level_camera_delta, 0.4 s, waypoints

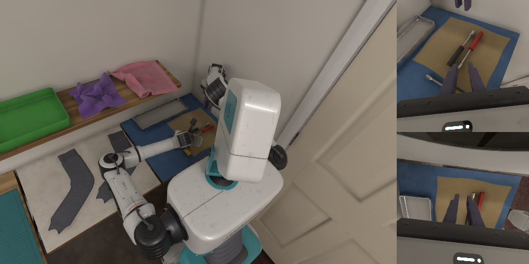R 163 923 927, -1 100 -1, 59 0 -81, 21. L 87 968 753, 22 73 65, 96 -4 -28, 28. Base. Camera 1020, 9 77 63, 99 -12 0

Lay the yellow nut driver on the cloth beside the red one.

R500501500 L481495468500438495507 B499500500
